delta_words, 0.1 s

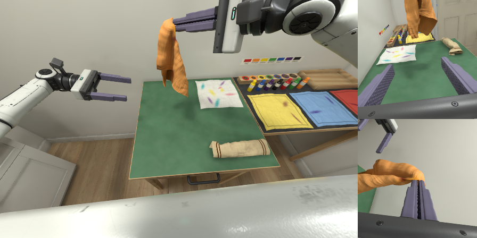R 0 114 392, -77 27 58, -1 -91 41, 2. L -220 330 392, 97 22 7, 8 0 -100, 100. Base. Head -6 54. Camera 1322, 0 81 58, 100 0 0

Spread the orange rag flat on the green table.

R up 1 away 1 tipaway 7 ccw 2 tipright 5 open 2 L right 0 B500500500 E499500
